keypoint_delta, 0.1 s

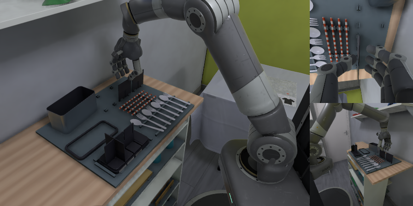R -113 548 931, -14 98 10, -80 -18 57, 22, tips 0 -24 176, 30 21 178, 0 21 178, -30 21 178. Base. Camera 681, 1 60 80, 100 -2 0

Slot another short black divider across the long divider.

R501518497492499507506502496t500505500i500495500m500495500r500495500
